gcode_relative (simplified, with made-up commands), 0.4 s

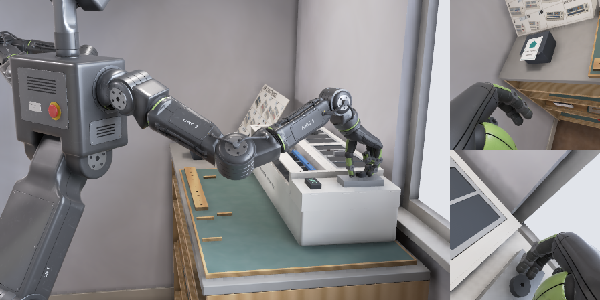R 416 -679 196, -2 0 -100, 86 -52 -2, 34, tips 15 23 125, 24 71 125, 6 71 125, -10 40 65, -21 38 58. L 410 249 249, 1 1 -100, -100 1 -1, 47, tips 15 -16 125, 24 -78 126, 6 -78 126, -10 -40 66, -21 -39 59. Base. Camera -948 -1238 639, 78 57 -26, 59 -80 1

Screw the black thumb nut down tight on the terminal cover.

T1 G91 G1 X-0.8 Y-1.7 Z0.1 A-0.2 B-0.2 C35.2 S20.8
T1 M100 (thumb) 0.0 6.2 0.7
T1 M100 (index) 0.1 -6.8 0.1
T1 M100 (middle) 0.0 -5.6 0.1
T1 M100 (ring) -0.2 -0.1 1.7
T1 M100 (little) -0.3 0.2 1.1
T2 G91 G1 X0.3 Y-0.3 Z0.0 A0.0 B0.0 C0.0 S47.3
